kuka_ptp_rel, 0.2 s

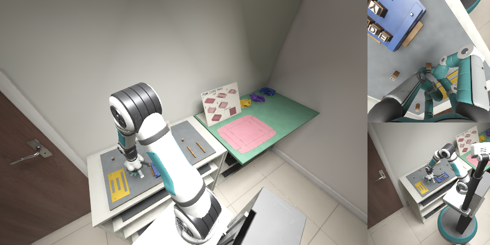R joints -2 30 122 0 27 -63, 495 15 60, 0 0 -100, 43 90 0, 28, tips 0 28 100, 25 -8 109, 8 8 146, -16 22 108, -10 -5 146. Torso joints 721. Base. Camera 1 127 854, 51 -53 -67, -72 -69 0

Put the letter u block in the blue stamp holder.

PTP_REL {A1 3.01, A2 -5.58, A3 3.05, A4 0.72, A5 2.19, A6 -12.87}
GRIP(13.7)
